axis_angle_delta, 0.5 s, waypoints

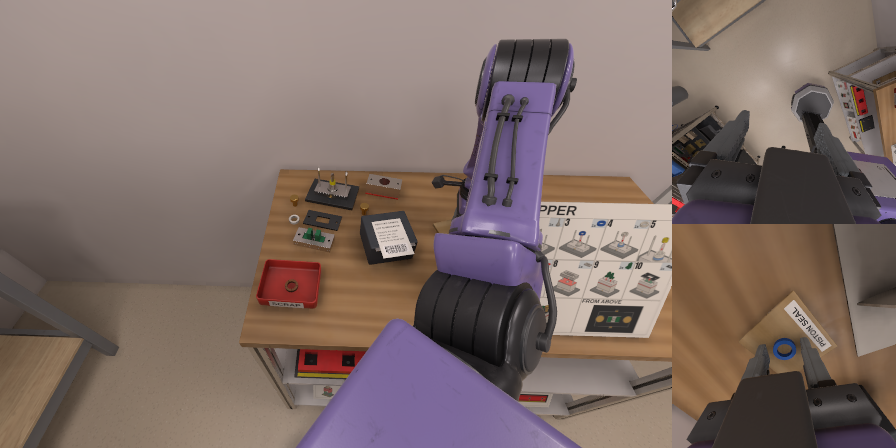R 186 -693 24, 0 0 -100, -42 91 0, 46. L 403 427 509, 0 0 -100, 0 -100 0, 94. Base. Head -50 49. Camera 100 -60 670, 42 -50 -76, -77 -64 0

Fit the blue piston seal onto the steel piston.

right position: 0.0 0.0 0.0; gripper: 2.2
left position: 0.0 0.0 0.0
base: 0.0 0.0 0.0
head: 0.1 0.0
